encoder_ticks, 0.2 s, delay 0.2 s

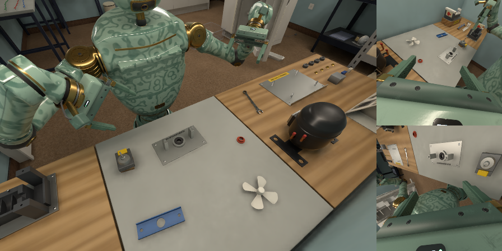R joints 78 56 -26 117 -101 125 14, 403 -205 232, -8 64 -76, 16 -75 -64, 110. L joints 29 54 37 133 -100 108 -44, 388 283 254, 47 -78 -43, -86 -51 -1, 110. Torso joints 226. Base. Camera 805 -225 577, -55 34 -76, 53 85 0
2939,2683,1747,3380,897,3468,2209,110,2375,2664,2464,3560,907,3272,1547,110,226,0,0,2048

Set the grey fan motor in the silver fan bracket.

3170,2625,1436,3374,826,3516,2587,110,2374,2663,2465,3560,907,3272,1547,110,226,0,0,2048
